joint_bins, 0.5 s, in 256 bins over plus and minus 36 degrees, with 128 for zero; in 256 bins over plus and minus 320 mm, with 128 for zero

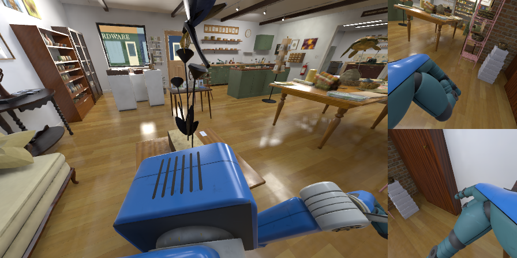R joints 15 10 -2 143 -2 -95 80, 533 -190 203, 65 51 -57, 62 -79 0, 92, tips 20 -27 117, 22 117 119, 6 44 74. L joints 15 10 -3 143 -3 -95 81, 534 182 203, 64 -51 -57, -62 -79 0, 0, tips 21 -44 81, 17 -47 124, 6 -43 74. Torso joints 416. Base. Head 84 30. Camera 61 90 558, 9 86 -50, 99 -10 0

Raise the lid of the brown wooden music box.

128 128 128 128 128 128 128 244 128 128 128 128 128 128 128 128 128 128 128 128 128 128 128 128 0 128 128 128 128 128 128 128 128 128 128 164 128 143 128 128
